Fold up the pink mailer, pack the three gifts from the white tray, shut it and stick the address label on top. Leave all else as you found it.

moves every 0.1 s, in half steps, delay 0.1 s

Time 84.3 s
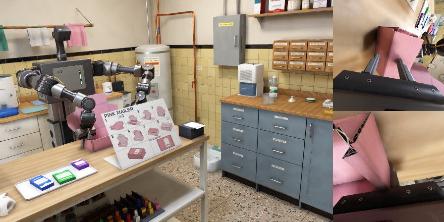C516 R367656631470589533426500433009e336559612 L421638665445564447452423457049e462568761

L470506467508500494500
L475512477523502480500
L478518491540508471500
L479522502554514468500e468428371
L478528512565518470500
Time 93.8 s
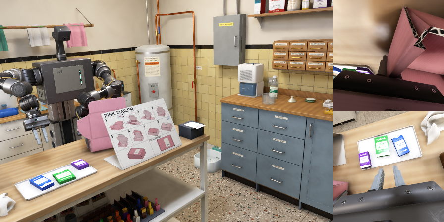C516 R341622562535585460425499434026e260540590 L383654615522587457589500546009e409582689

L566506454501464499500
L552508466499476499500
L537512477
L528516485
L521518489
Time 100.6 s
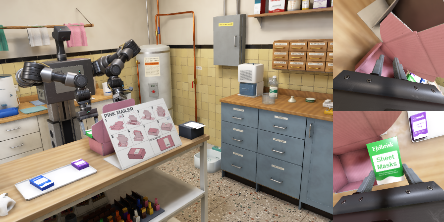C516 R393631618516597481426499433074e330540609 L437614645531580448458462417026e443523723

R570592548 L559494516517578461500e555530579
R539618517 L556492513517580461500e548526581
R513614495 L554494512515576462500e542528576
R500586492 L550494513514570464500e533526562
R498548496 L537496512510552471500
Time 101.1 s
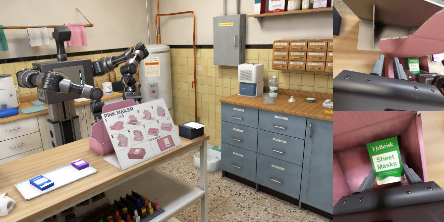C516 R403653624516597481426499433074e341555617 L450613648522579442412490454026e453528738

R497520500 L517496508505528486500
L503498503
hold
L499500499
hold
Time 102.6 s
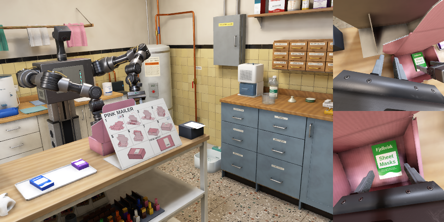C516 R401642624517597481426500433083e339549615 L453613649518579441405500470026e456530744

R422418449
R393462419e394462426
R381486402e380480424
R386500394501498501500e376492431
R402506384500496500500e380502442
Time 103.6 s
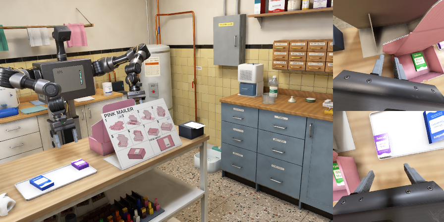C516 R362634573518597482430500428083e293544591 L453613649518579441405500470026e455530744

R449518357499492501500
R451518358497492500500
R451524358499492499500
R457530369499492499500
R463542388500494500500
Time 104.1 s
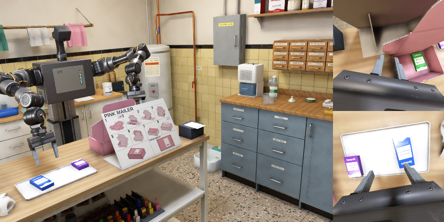C516 R349640538520597484435501424083e293552590 L453613649519579441405500470026e455530744

R475540423499496501500
R491524462497498500500
hold
R501498501
hold
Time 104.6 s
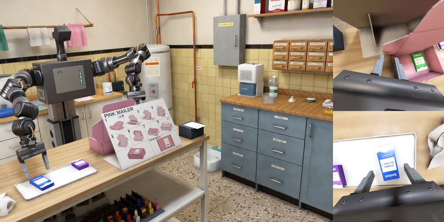C516 R346645528520597484437500422083e301559592 L453613649518579441405500470026e455530744

hold
hold
R501502501
R503500503
hold
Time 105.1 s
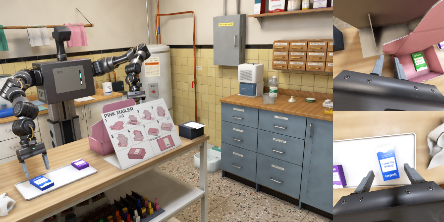C516 R346645528520597484437500422083e301559592 L453613649518579441405500470026e455530744

hold
hold
R497532500500498500497
R497560500
R496568502
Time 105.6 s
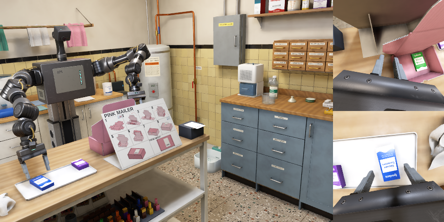C516 R346650528520597484438500422080e302563593 L453613649518579441405500470026e455530744

R499548499
R500526500
hold
hold
hold
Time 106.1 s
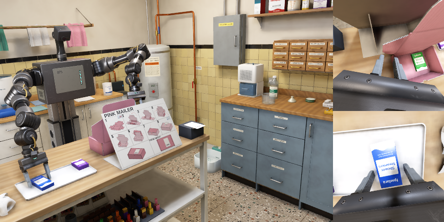C516 R346657528520597484438500422080e304569594 L453613649518579441405500470026e455530744

hold
hold
L500500500
R499498499
hold
R499498499
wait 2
R499500501500500500460
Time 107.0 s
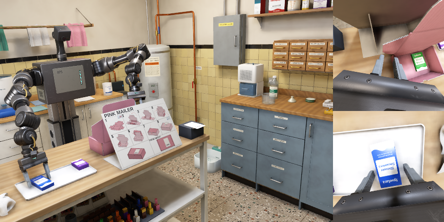C516 R346657528520597484438500422080e304569594 L453613649518579441405500470026e456530744

R499500501500500500460
R500500500500500500460
R500498500501500499460
R501500501500500500460
R500500500500500500490
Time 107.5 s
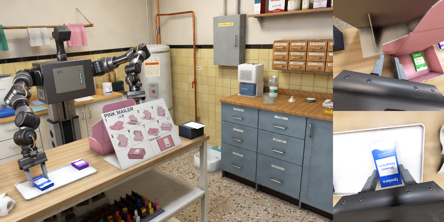C516 R346657528520597484438500422057e304569594 L453613649518579441405500470026e455530744

R501482501500500500490
R500450503500500500490
R508420521500502500500e461436483
R518404557500504500500
R534410596500504500500
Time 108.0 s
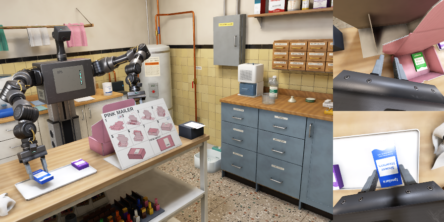C516 R347647530520597483437500423057e300562592 L453613649518579441405500470026e455530744

R544432621500506500500
R550460635503508500500
R553476640503508500500
R552482642503508500500
R554484643501508501500e537478510
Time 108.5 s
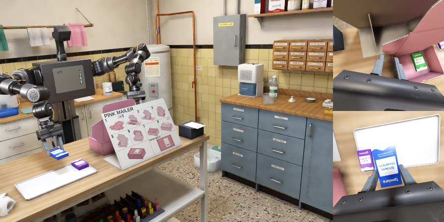C516 R359633564519596482432500427057e289549590 L453613649518579441405500470026e456530744

R552484645501508501500e554474514
R552484645501508501500e566474519
R561486642503508500500
R573490634500506500500
R588494620500504500500e614484550
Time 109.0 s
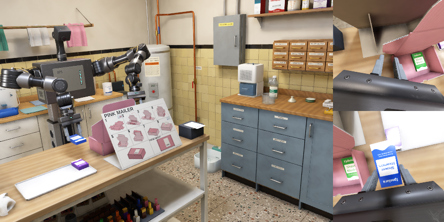C516 R372630595518597481427500431057e301545593 L453613649518579441405500470026e455530744

R602498611e622488562
R611500604e622492573
R613502602e622494586
R614500601e618490599
R614500598e610494608
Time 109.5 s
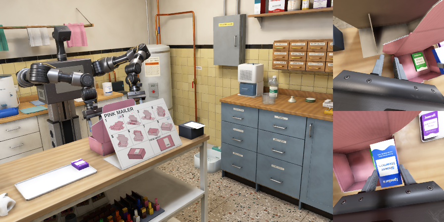C516 R400630624517597481426500432057e337542614 L453613649518579441405500470026e455530744

R605520587
R590556568
R564594542
R536618514
R513612495
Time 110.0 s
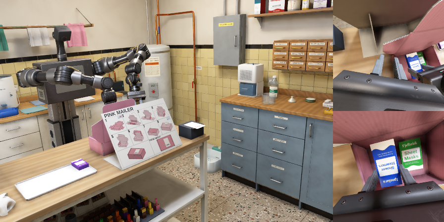C516 R419642639517597481427500432057e353550633 L454613649518579441405500470026e455530744

R501584493
R497546494
hold
hold
R499500499
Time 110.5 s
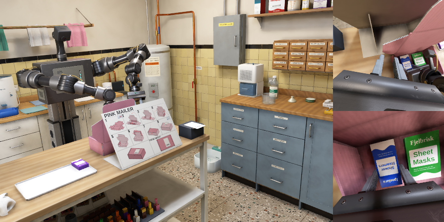C516 R420657638518597481427500432057e355563636 L453613649518579441405500470026e455530744

hold
R499500499500500500515
hold
hold
hold
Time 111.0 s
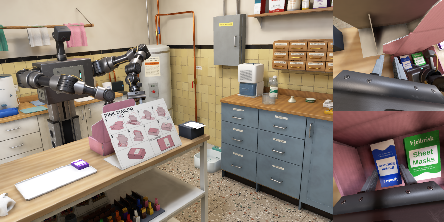C516 R420657638518597481427500432067e355563636 L453613649518579441405500470026e455530744

R500496500
R500470500
R497436500
R490396502
R477378501
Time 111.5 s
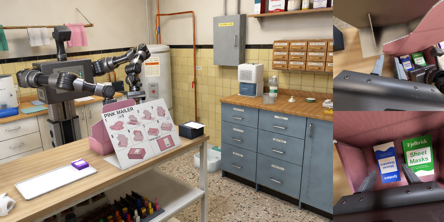C516 R420646638518597481427500432072e354555634 L454613649518579441405500470026e455530744

R448396474
R415434439
R394470412
R386490402
R386498402
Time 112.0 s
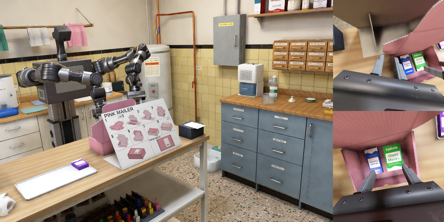C516 R400630623518596481427500432072e336543613 L453613649518579441405500470026e455530744

R388500403
R390500400
R400502396
R433506380e410502456
R468512366e446506476
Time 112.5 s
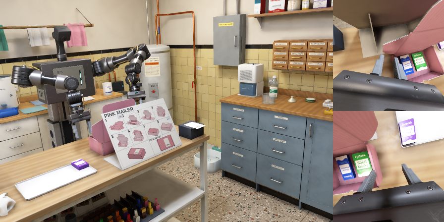C516 R376631598518596481427501432072e309543596 L453613649519579441405500470026e456530744

R500520360501498501500
R516528366
R518550403
R511566443497500500500
R505552477
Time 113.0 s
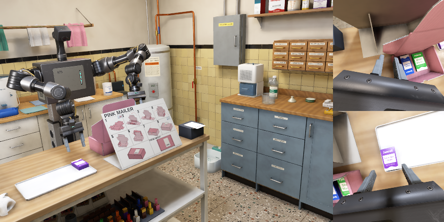C516 R377639571517597483427501431072e309548595 L454613649518579441405500470026e455530744

R503522494
hold
hold
hold
hold
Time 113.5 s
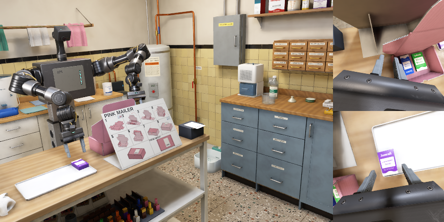C516 R378643570517597481427500431072e311552596 L453613649518579441405500470026e455530744

R506532497
R510558492500498500500
R508566494
R504548496
R500528500
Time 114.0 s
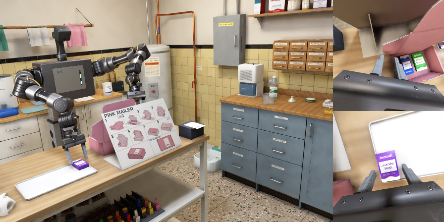C516 R379653569517597482428500431072e313558597 L453613649518579441405500470026e455530744

hold
hold
hold
hold
R500500500500500500460
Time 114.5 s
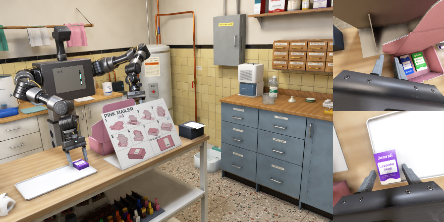C516 R379655569518597481428500431072e314561597 L453613649518579441405500470026e455530744

R500500500500500500460
R500498500500500500460
R500498500500500500460
R500500500500500500460
R500500500500500500490
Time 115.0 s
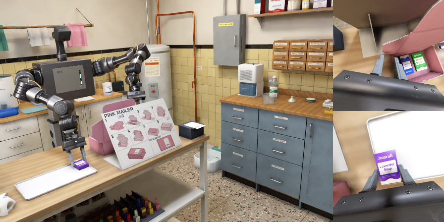C516 R379655568518597481428500431054e314561597 L453613649518579441405500470026e456530744

R499484501500500500490
R499456501500500500490
R499420510
R497392524
R490394556e471424493
R483420593500502500500e470436494
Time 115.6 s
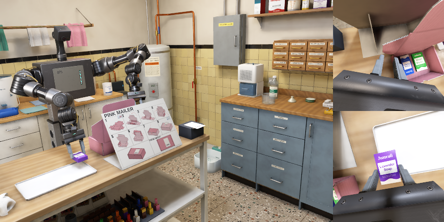C516 R379639572518597481428500431054e309548596 L453613649518579441405500470026e456530744

R485448621e486452501
R492466631
R519474628501502501500
R557486619
R589494608
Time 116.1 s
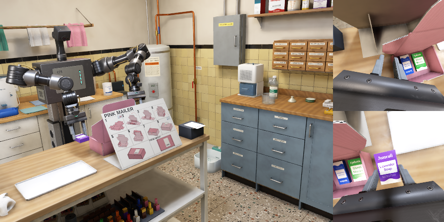C516 R379628600518596481427500432054e314541599 L453613649519579441405500470026e456530744

R604502600
R600520583
R588550564
R563582538
R533602514e538566529
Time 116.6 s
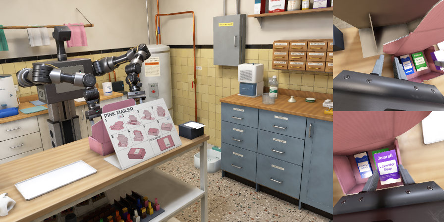C516 R402634621517597481427499432054e338548615 L454613649518579441405500470026e455530744

R513596498
R503572494
R500538497
hold
hold
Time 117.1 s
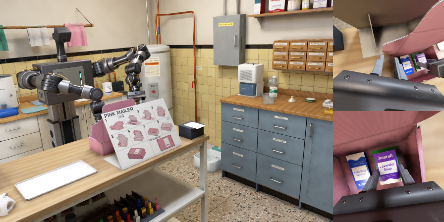C516 R405651621517597481427500432054e341558617 L453613649518579441405500470026e455531744

R499500499
hold
hold
hold
R499500501500500500510 L500500500500500500534
R499500501500500500509
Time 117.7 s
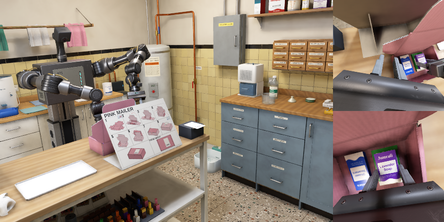C516 R405652621517597481427500432054e341558617 L453613649518579441405500470026e455531744

hold
hold
hold
hold
R500482500
R500450500
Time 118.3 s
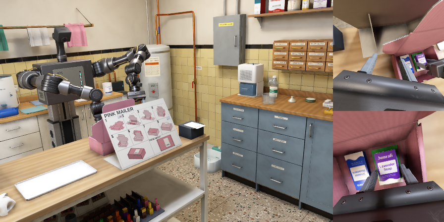C516 R405652621517597481427500432063e341558617 L453613649518579441405500470060e455531744

R493410496498498496500 L499498501
R483380492494496492500
R467376465485488481500 L501506493
R454398423474478466500 L506524476
R445422388467470453500 L511538461
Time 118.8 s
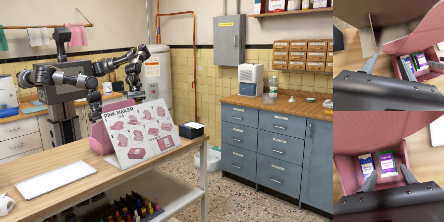C516 R402630619524594477429501429063e333544611 L454613649518579441405500470060e455531744

R441434371462468447500e316494406 L509544457
R444438374462470447500 L510540463
R453442385464472451500 L507532477
R473458408471480463500 L505520488
R498480434483490480500
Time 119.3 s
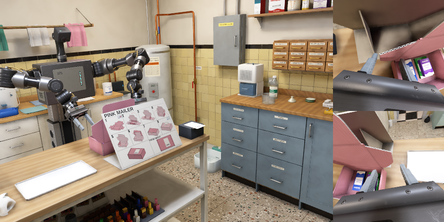C516 R388612588568563463452502412063e283547589 L456623640518579442405500470060e454539735

R515496462494496492500
hold
R507502498
hold
hold
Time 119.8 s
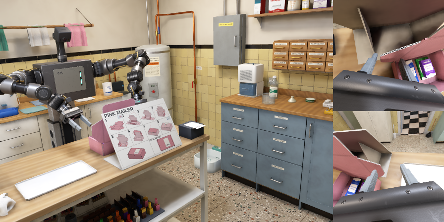C516 R390611581573558463454500411063e281549589 L457624640518579441405500470060e454539735

hold
hold
hold
R501500501
hold
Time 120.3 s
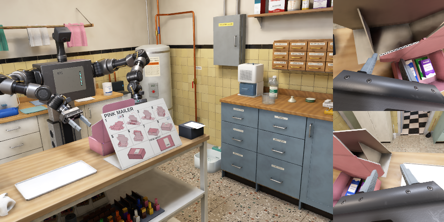C516 R390611581573558463454500411063e281549589 L457624640518579441405500470060e454539735

hold
hold
hold
R503500500 L503500497 B499500500
R506500497 L505500494 B497500500
R509500490 L509498490 B494500500
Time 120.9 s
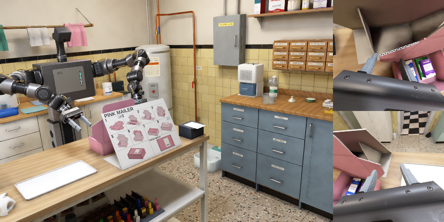C516 R390611581573558463454500411063e281549589 L457624640518579441405500470060e454540735

R513498485 L512498487 B490500500
R516498482 L516498482 B488500500
R516498482 L517498481 B487500500
R519498479 L519498479 B486500500
R520500478 L519502479 B486500500
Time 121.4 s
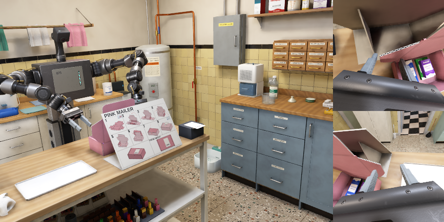C516 R390611582573558463454500411063e281550593 L457623640518579441405500470060e450541736

R517500481 L517500481 B488500500
R513498485 L513498485 B491500500
R509500490 L509500490 B494500500
L505502494 B497500500
R503502497
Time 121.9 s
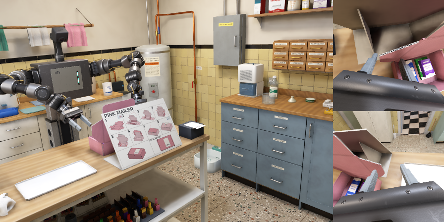C516 R390611582573557463454500411063e280551597 L456623640518579441405500470060e445542737

hold
R500500500
hold
hold
hold
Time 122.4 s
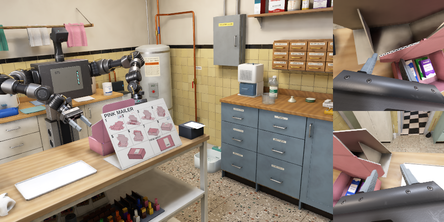C516 R390611581573557463454500411063e280551597 L457624640518579441405500470060e445542737

R501500499500500500460
R504502498500500500460
R507504498500500500460
R508508497500500500460
R515512492500500500460
R521518489500500500468
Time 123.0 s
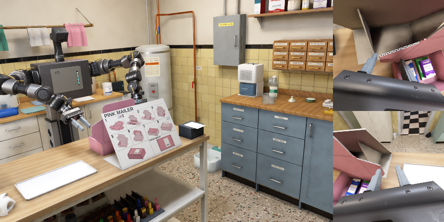C516 R391612581573558463454500411032e281551598 L457624640518579441405500470060e445542737

R526522486 L500500503
R528522487 L499500501
R527514500 L490498496
R519504515 L478498488
R503498524 L473498497503500500500
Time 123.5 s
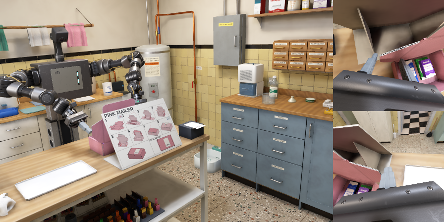C516 R398617579573558463455500411000e288555599 L456624639518579441405500470060e444542736

R487496526 L471498511504500501500
R483496533 L464498519504500501500
R485496540 L457498518504500501500
R491494549 L450498514506502503500
R496494555 L444498508506502503500
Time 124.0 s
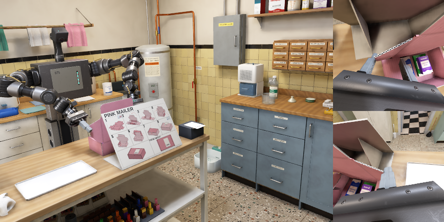C516 R394617585572558462454500411000e285554598 L449623643519581445405501468061e444539737

R501496555 L445500501506494503500
R504498552e520488505 L450504495507480504500
R512500549500500500500 L455504484507464504500
R516500547 L459504476506452505500
R520502543 L466502472504450504500e436494415
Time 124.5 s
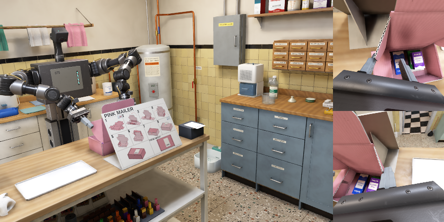C516 R395616597573557462454500411000e288553599 L438623643524584451410500457060e439537729

R520502537 L470502473504456501500
R515502525 L482502481503472500500
R508500512
hold
hold
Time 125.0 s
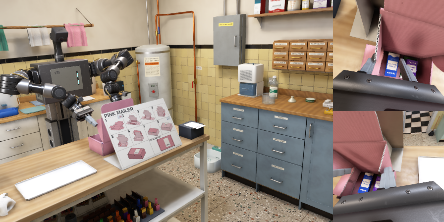C516 R398616603573557462454500411000e294553601 L432624638535586462427500432060e428537715

hold
hold
L500500500500502500489
L510498512499514501500
L522498526497526500500
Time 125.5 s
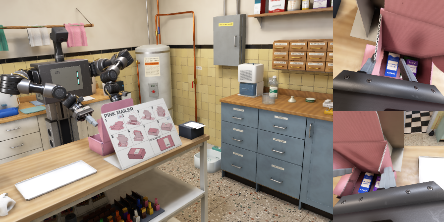C516 R398616604573557462454500411000e295553601 L432624638535586462426500433060e429537716

L531498531496538499500
L528498528494546497500
R500500503 L527498521494548497500
L522494520496542499500
L513476536495524509500
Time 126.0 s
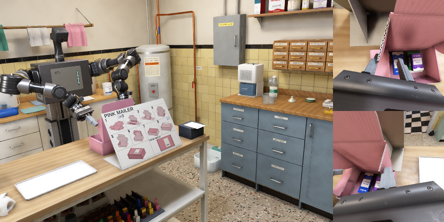C516 R398616604573557462454500411000e294553601 L439623644521583449408500462049e442537733

L501458558495504523500
L499472572491488546500
L503502571489478566500e548540614
L508538556488474576500e543574601
L510556536488474578500e532592581
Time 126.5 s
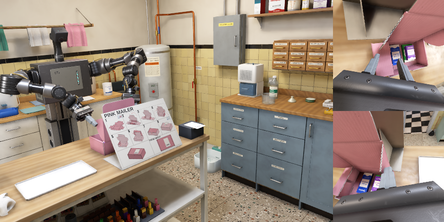C516 R398616604573557462454500411000e294553601 L440619658496582443414468460049e452543758

L509578519487478577500e523610558
L510588504486482571500
L515592489488492554500
L517584478490500534500
L510554480494502516500
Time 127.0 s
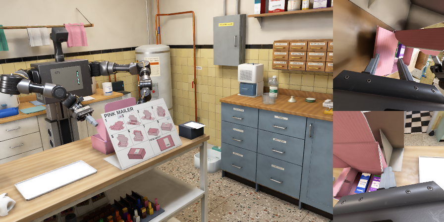C516 R398616604573557462454500411000e294553601 L444638660462564433451425456049e454568763

L499530486
L495508493499500501500
hold
hold
L499500499500500500516
